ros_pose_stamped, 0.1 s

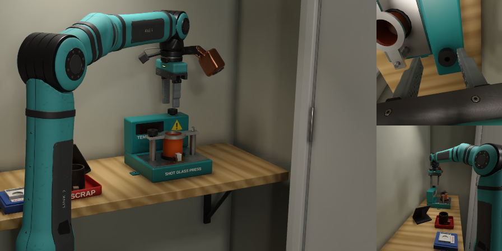R 655 -70 186, 0 0 -100, 66 76 0, 50. Camera -1045 -707 573, 92 31 -25, 33 -94 2
pose: {position: {x: 0.6551, y: -0.0699, z: 0.1859}, orientation: {x: -0.350, y: -0.937, z: -0.002, w: 0.000}}
gripper: {position: 0.0505}

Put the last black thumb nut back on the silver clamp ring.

pose: {position: {x: 0.6702, y: -0.0698, z: 0.1889}, orientation: {x: -0.316, y: -0.949, z: -0.002, w: 0.001}}
